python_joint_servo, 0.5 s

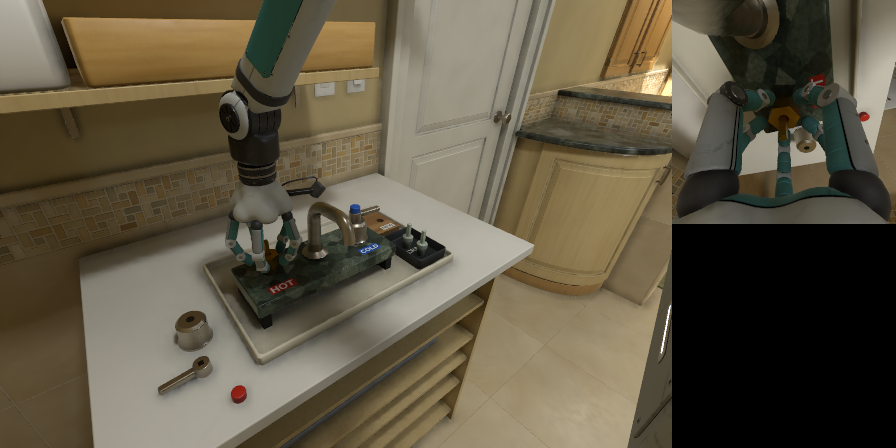R joints -8 53 88 0 38 -91, 646 82 111, 0 0 -100, -15 99 0, 46, tips 0 -31 146, 30 -10 147, 18 25 147, -18 25 147, -29 -9 146. Torso joints 861. Base. Camera 205 346 469, 61 -61 -51, -71 -71 0
arm.servo_j([-0.136, 0.933, 1.539, 0.004, 0.664, -1.592])
arm.gripper.move(0.046)
arm.move_thumb(0.000, -0.031, 0.146)
arm.move_index(0.030, -0.010, 0.147)
arm.move_middle(0.018, 0.025, 0.147)
arm.move_ring(-0.018, 0.025, 0.147)
arm.move_little(-0.029, -0.009, 0.146)
torso.move(0.861)
base.move(0.000, 0.000, 0.000)

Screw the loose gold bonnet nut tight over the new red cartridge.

arm.servo_j([-0.136, 0.935, 1.535, 0.001, 0.668, -1.528])
arm.gripper.move(0.034)
arm.move_thumb(0.000, -0.025, 0.147)
arm.move_index(0.021, -0.007, 0.147)
arm.move_middle(0.014, 0.019, 0.147)
arm.move_ring(-0.014, 0.019, 0.147)
arm.move_little(-0.022, -0.008, 0.147)
